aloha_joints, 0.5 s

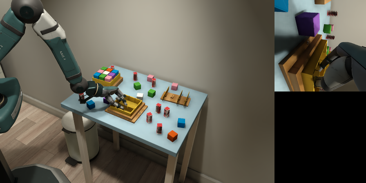R joints -4 37 129 -46 -60, 608 19 35, 59 -48 -65, 66 74 6, 5, tips 15 32 124, 16 61 126, 6 43 72. Torso joints 555. Base. Camera 460 -831 743, 20 78 -59, 97 -23 2
[-0.075, 0.637, 2.248, -0.809, -1.051, 0.06, 0.015, 0.032, 0.124, 0.016, 0.061, 0.126, 0.006, 0.043, 0.072, 0.555, 0.000, 0.000, 0.000]

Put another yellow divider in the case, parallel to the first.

[-0.067, 0.556, 2.253, -0.716, -1.018, 0.06, 0.016, 0.032, 0.124, 0.016, 0.061, 0.126, 0.006, 0.043, 0.074, 0.555, 0.000, 0.000, 0.000]
